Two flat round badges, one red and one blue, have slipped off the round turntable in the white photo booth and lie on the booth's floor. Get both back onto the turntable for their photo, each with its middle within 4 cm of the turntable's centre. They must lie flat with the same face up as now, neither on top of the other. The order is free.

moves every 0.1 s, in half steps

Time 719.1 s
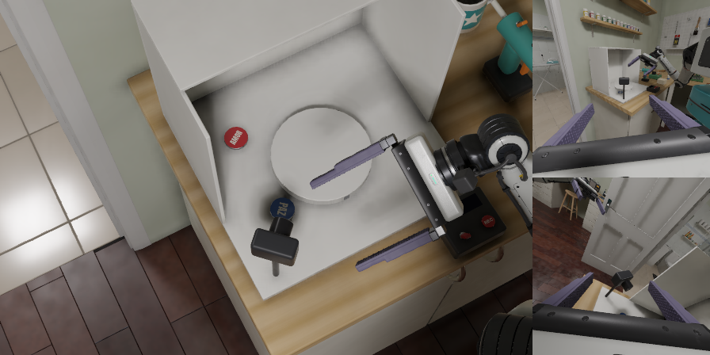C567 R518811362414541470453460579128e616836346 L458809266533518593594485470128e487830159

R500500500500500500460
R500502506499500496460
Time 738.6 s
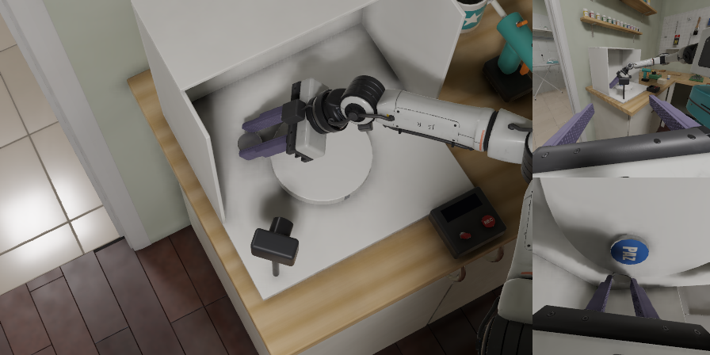C567 R483857418429570507490500401042e597795381 L458809266533518593594485470128e487830159

R501462498504496499500
R503458499509490499500
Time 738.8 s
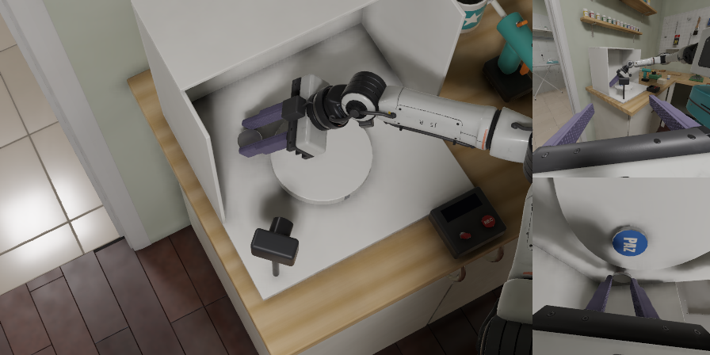C567 R483853418429570507491501400042e598795381 L458809266533518593594485470128e487830159

R506462494520480498500
R512468489530468498500
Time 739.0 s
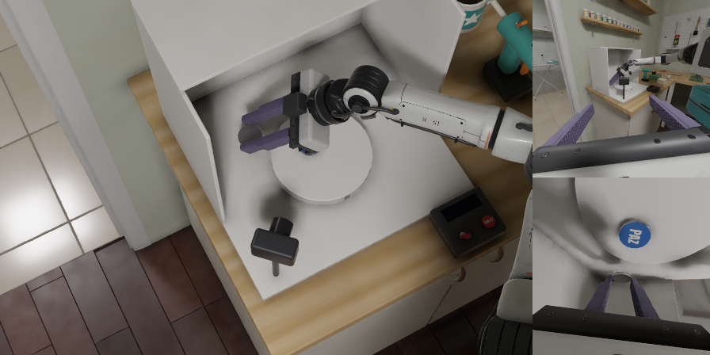C567 R484849418429570507498508400042e599796380 L458809266533518593594485470128e487830159

R521476484544454496500
R524484481553444495500
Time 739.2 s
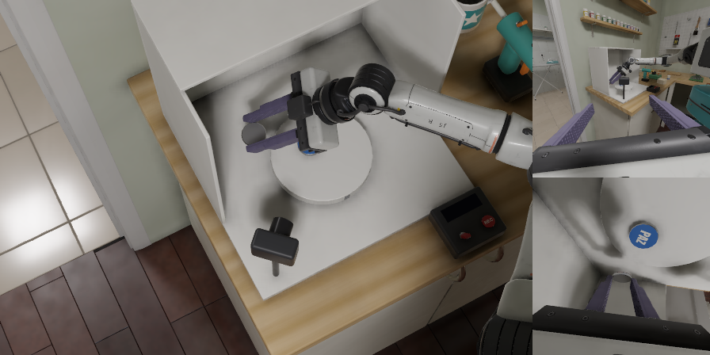C567 R486846416428570506515524404042e602800379 L458809266533518593594485470128e487830159

R531492477559438495500
R539498474561436494500
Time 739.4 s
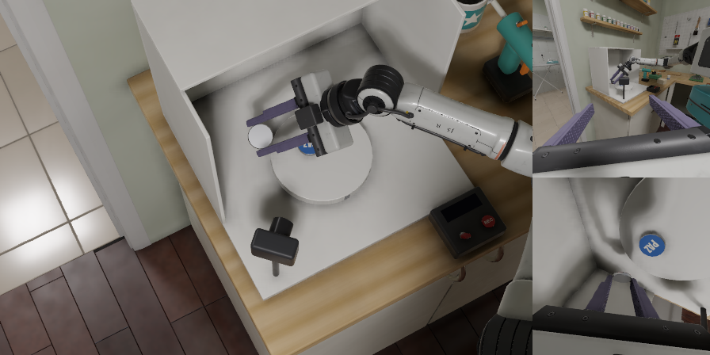C567 R489845413428570505537543418042e604804376 L458809266533518593594485470128e487830159

R544502471561436494500
R544504471561434496500
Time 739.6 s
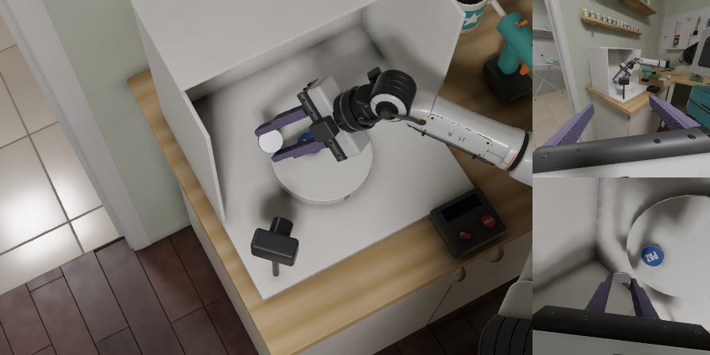C567 R494845410429570504555559442042e608808373 L458809266533518593594485470128e487830159

R546506472563434497500e534524470
R547506474563434497500
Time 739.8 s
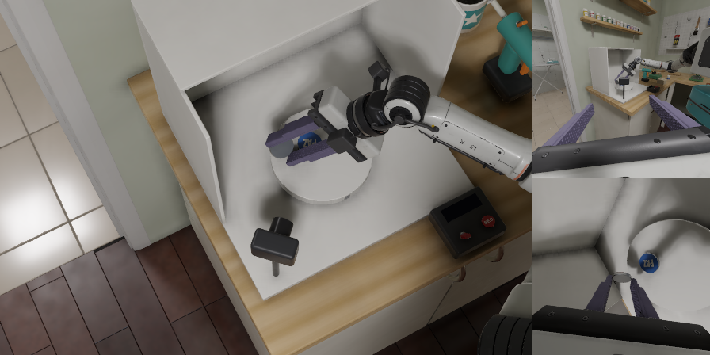C567 R499845407429570503567569473042e612811369 L458809266533518593594485470128e487830159

R549506475561434496500
R549506477560432498500
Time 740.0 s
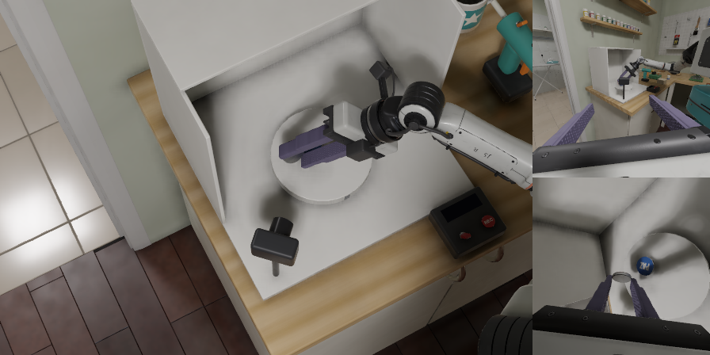C567 R505846405429571502571571507042e616814366 L458809266533518593594485470128e487830159

R547506476562432499500
R545506480562434499500
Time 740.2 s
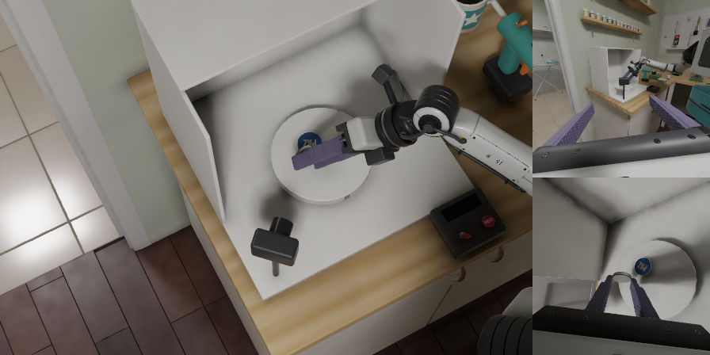C567 R510847402429571500565565540042e619816362 L458809266533518593594485470128e487830159

R542504483562434499500
R539504486561434501500
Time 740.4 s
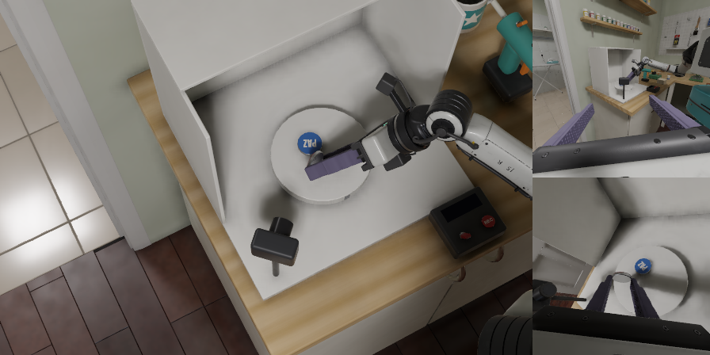C567 R515847400430571500551551569042e622818358 L458809266533518593594485470128e487830159

R534506489559434500500
R529506491558436499500
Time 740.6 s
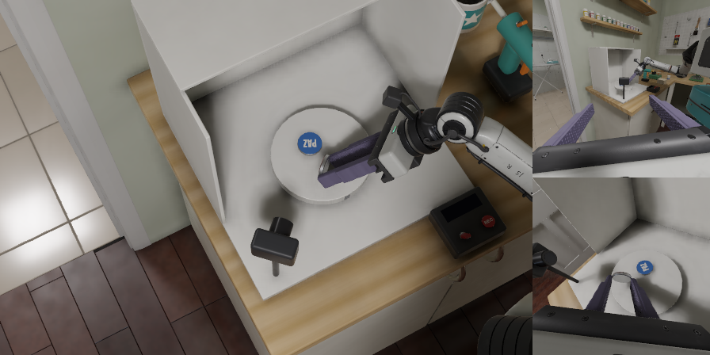C567 R519848399430571498531533589042e624819355 L458809266533518593594485470128e487830159

R521506495551446501500
R517510495540458501500
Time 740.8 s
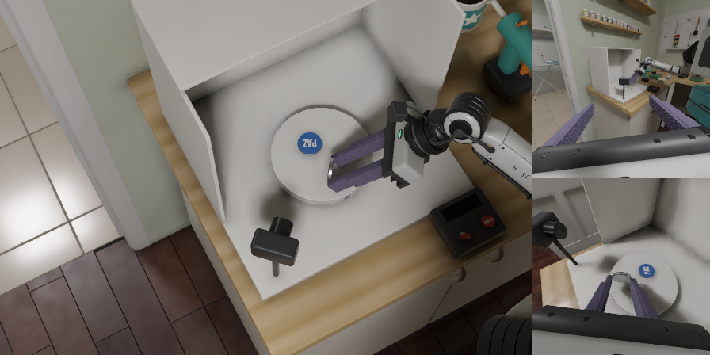C567 R522848398430571498511514598042e625820353 L458809266533518593594485470128e487830159

R512512496527472501500
R510514497515484499500
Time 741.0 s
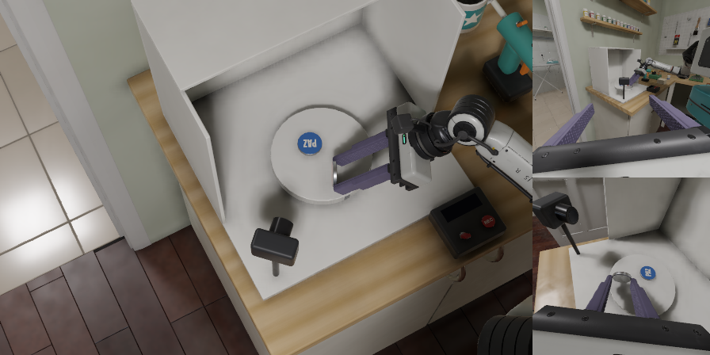C567 R523850398430571498500503600042e626821352 L458809266533518593594485470128e487830159

R504514499506492500500
R500512500
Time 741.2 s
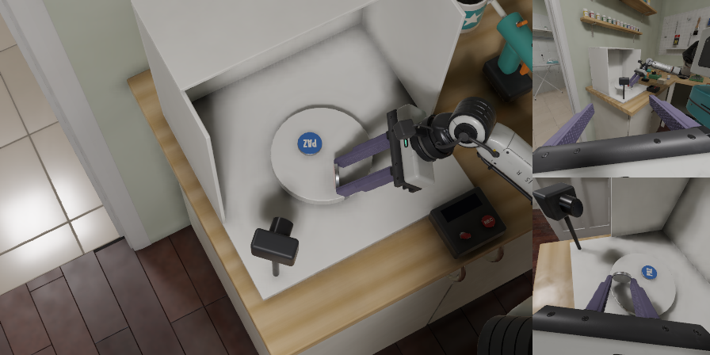C567 R524851397430571497496500600042e626821351 L458809266533518593594485470128e487830159

R500508500500500500500
R500508500
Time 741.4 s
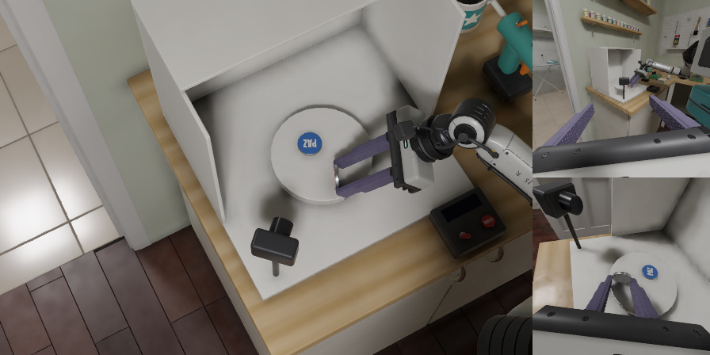C567 R524852397430571497496500600042e626821351 L458809266533518593594485470128e487830159

hold
R500502500
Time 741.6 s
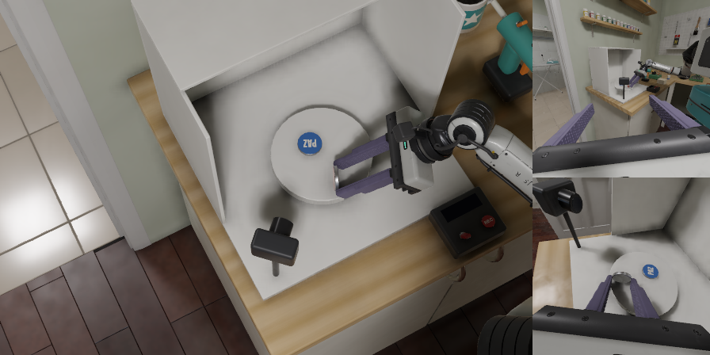C567 R523853397430571497496500600042e626821351 L458809266533518593594485470128e487830159

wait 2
R500502500500500500514
R500504500
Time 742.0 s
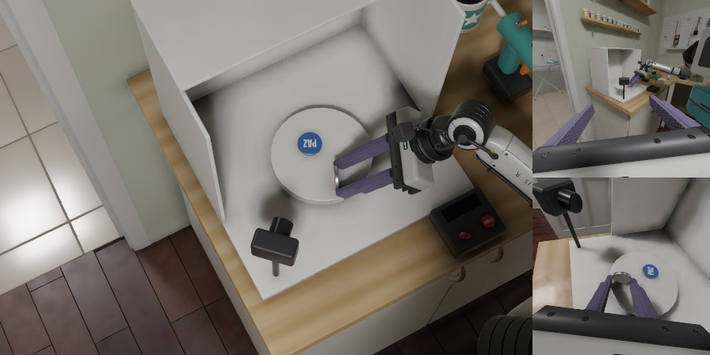C567 R523853397430571497496500600042e626822351 L458809266533518593594485470128e487830159

hold
hold
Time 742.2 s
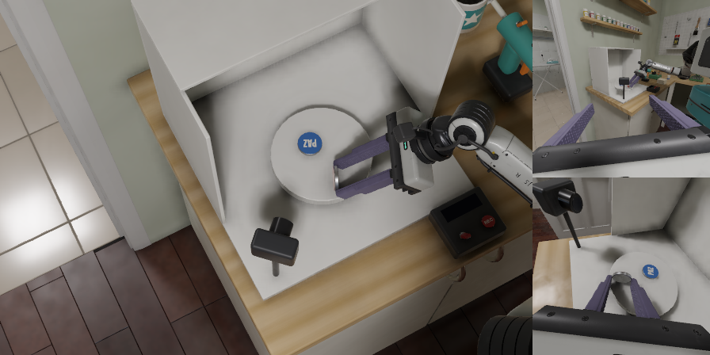C567 R524853397430571497496500600054e626822351 L458809266533518593594485470128e487830159

hold
hold
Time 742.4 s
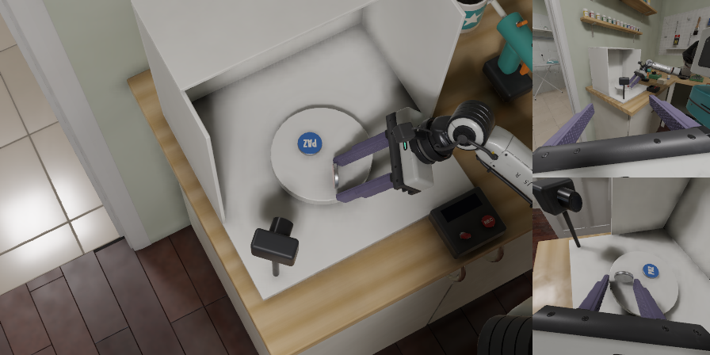C567 R524853397430571497496500600056e626822351 L458809266533518593594485470128e487830159

hold
hold
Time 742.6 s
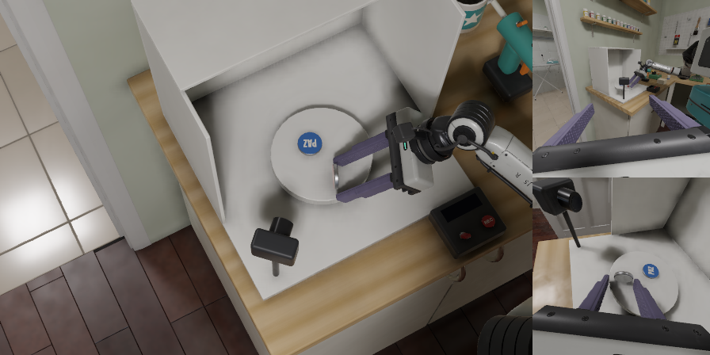C567 R524853397430571497496500600056e626822351 L458809266533518593594485470128e487830159

hold
hold
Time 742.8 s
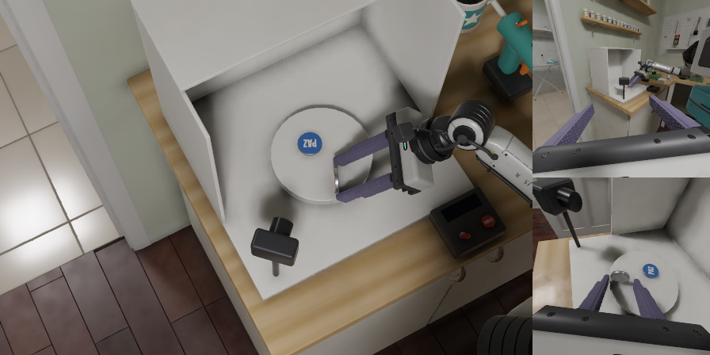C567 R524853397430571497496500600056e626822351 L458809266533518593594485470128e487830159

hold
hold
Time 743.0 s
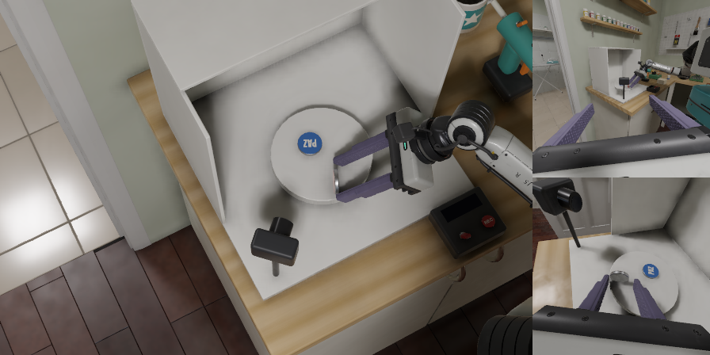C567 R524853397430571497496500600056e626822351 L458809266533518593594485470128e487830159

R499498502500500494500
R499498502500500487500
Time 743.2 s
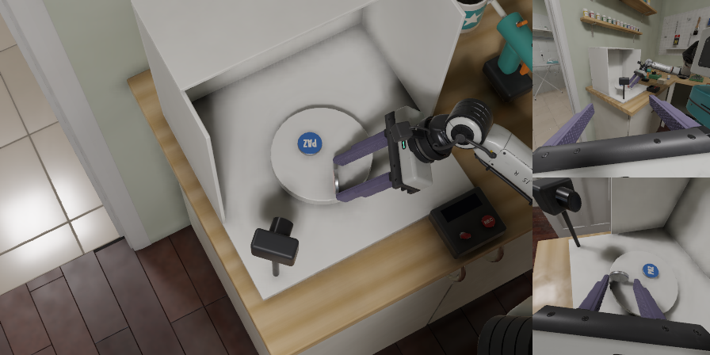C567 R524853398432574497496500600056e626821352 L458809266533518593594485470128e487830159

R497496503501500479500
R497496503502500471500
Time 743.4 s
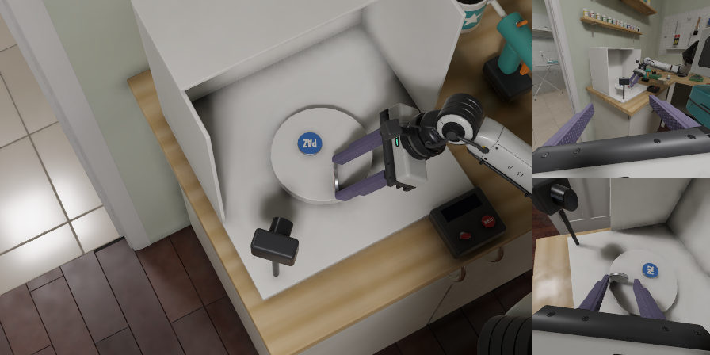C567 R523853398439579498496500600056e624818356 L458809266533518593594485470128e487830159

R495496502501500466500
R496496501502500465500e458458557
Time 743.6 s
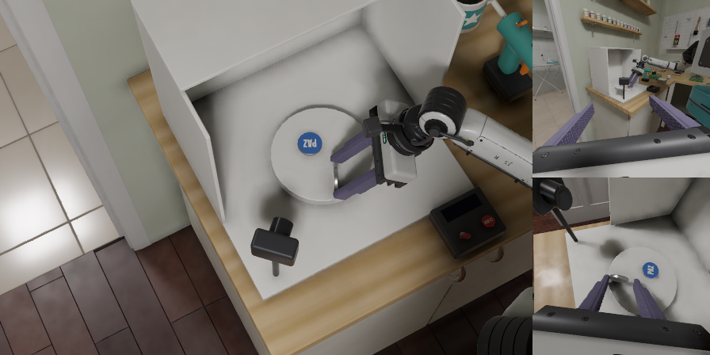C567 R523852398450587498496500600056e621812362 L458809266533518593594485470128e487830159

R496496501502500465500
R493496502502500465500
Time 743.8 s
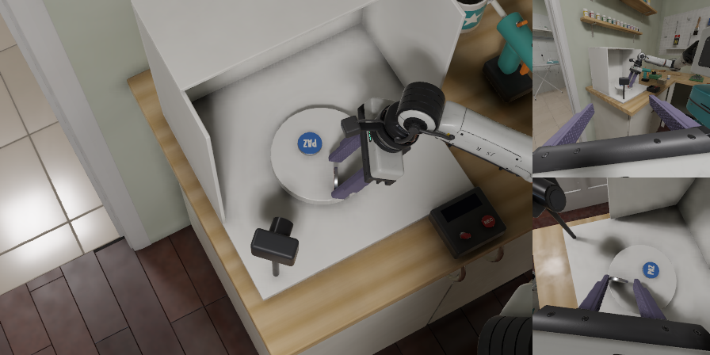C567 R522852398462593499496500600056e616807368 L458809266533518593594485470128e487830159

R494500500501500462500
R492500499500500464500
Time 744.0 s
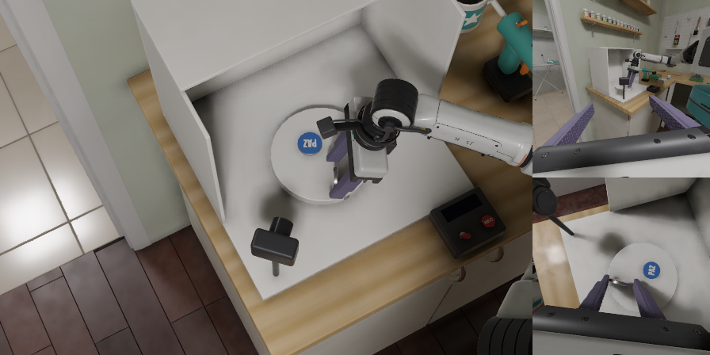C567 R521852398476597499496500600056e610799375 L458809266533518593594485470128e487830159

R494500500502500465500
R494500500502500465500
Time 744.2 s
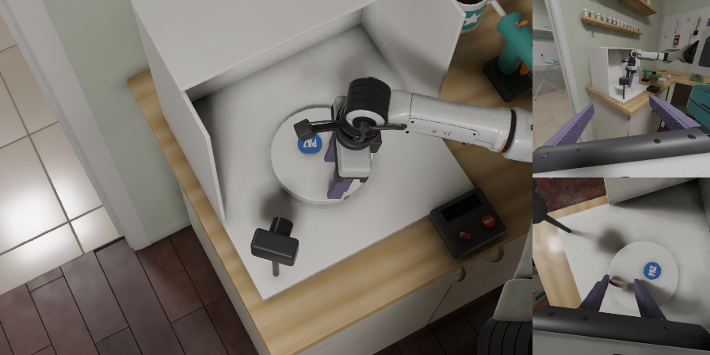C567 R521852398490599499496500600056e603791380 L458809266533518593594485470128e487830159

R494500500502500465500
R494502498502500465500
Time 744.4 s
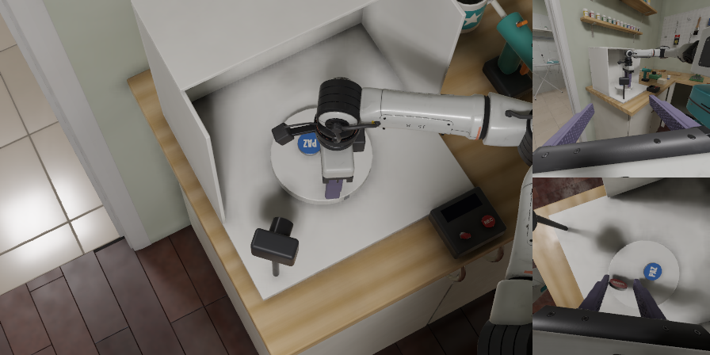C567 R520852398503600500496500600056e594783383 L458809266533518593594485470128e487830159

R498504499501500466500
R500504500500500470500
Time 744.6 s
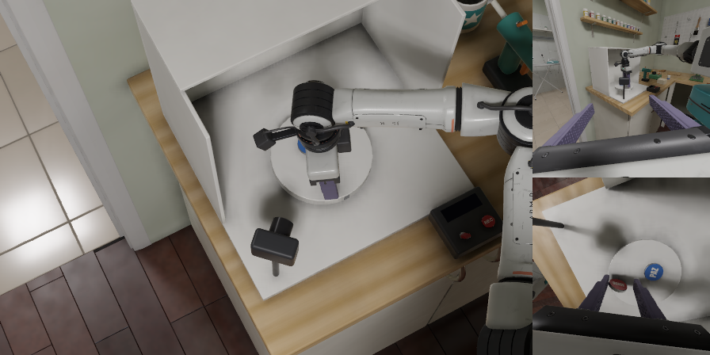C567 R520853398516599500497500600056e584775385 L458809266533518593594485470128e487830159

R500502500500500477500e432456499
R500500500502498482500
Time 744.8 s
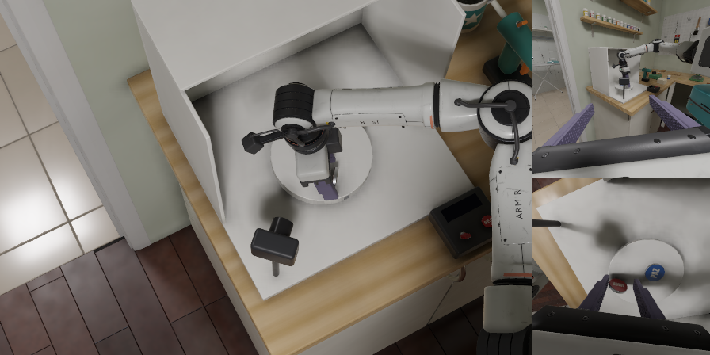C567 R520853398525597500496500600056e576770385 L458809266533518593594485470128e487830159

R500500500502498488500e463476495
R502502501501500492500
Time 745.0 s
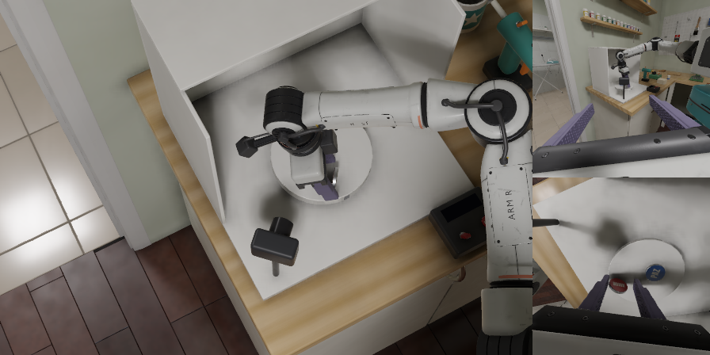C567 R520853398529596501496500600056e572767384 L458809266533518593594485470128e487830159

R499500502
hold
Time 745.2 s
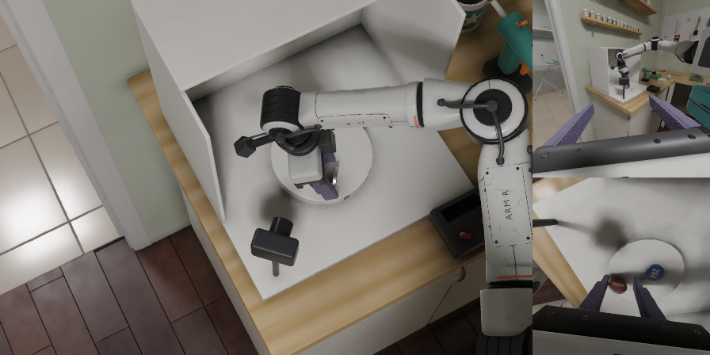C567 R520853398530595501496500600056e570766384 L458809266533518593594485470128e487830159

hold
R499500496499506502500
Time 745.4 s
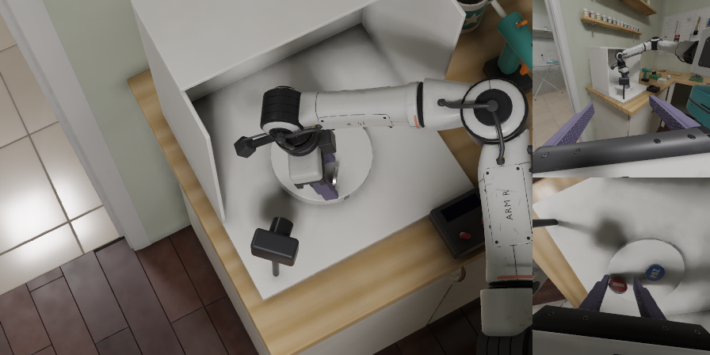C567 R520853398529596501497500600056e570766384 L458809266533518593594485470128e487830159

R498500493499514502500
R498500495501522504500
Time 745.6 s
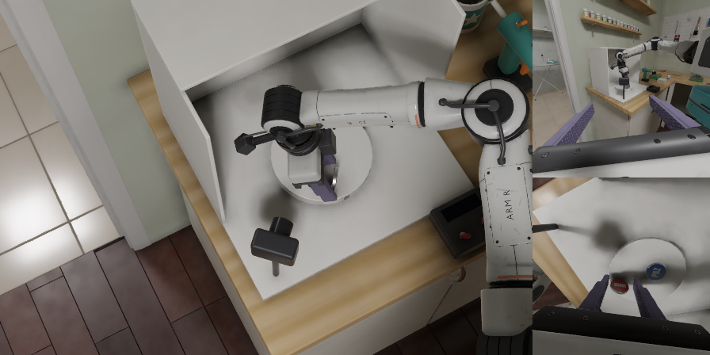C567 R520853397529596499503500600056e571767384 L458809266533518593594485470128e487830159

R497500497501528504500
R498500499501524504500
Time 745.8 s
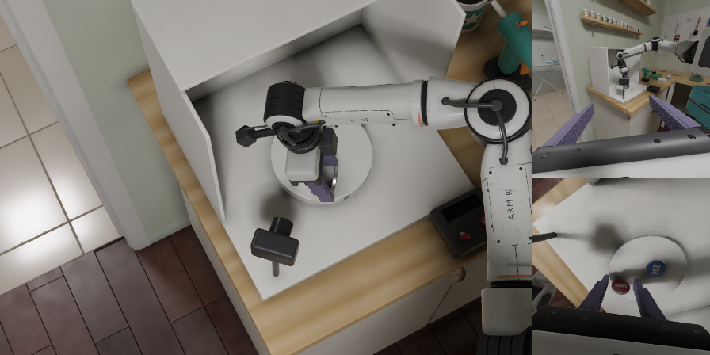C567 R519853397527596496514500599056e572767384 L458809266533518593594485470128e487830159

R497498501501516503500
R500498500500510500500
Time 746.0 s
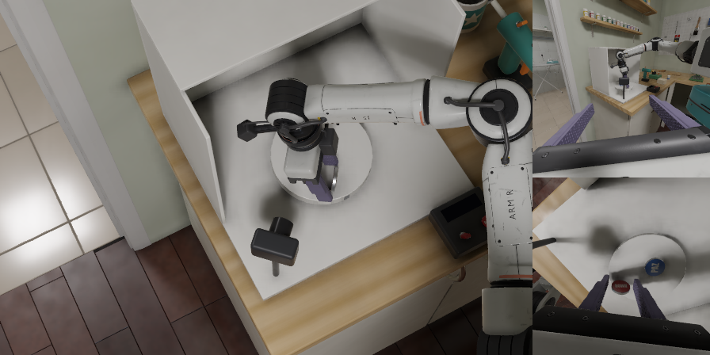C567 R519853397526597495519500598056e572767384 L458809266533518593594485470128e487830159

R500500500
hold
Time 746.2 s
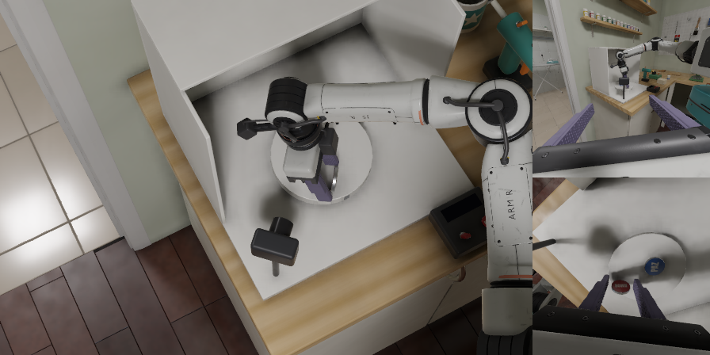C567 R519853397526596495520500598056e572767384 L458809266533518593594485470128e487830159

hold
R502498501
R503498499
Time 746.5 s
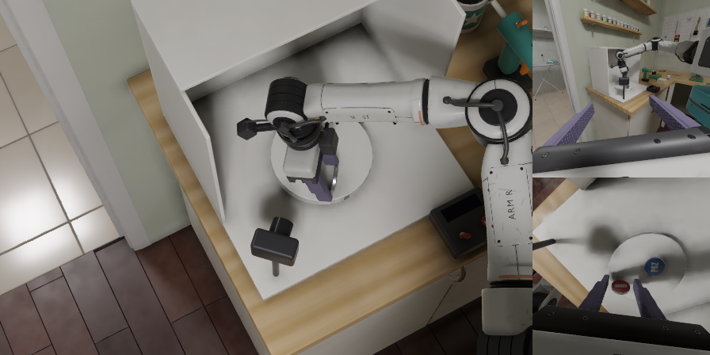C567 R519853397526596495520500598056e572767384 L458809266533518593594485470128e487830159

hold
hold
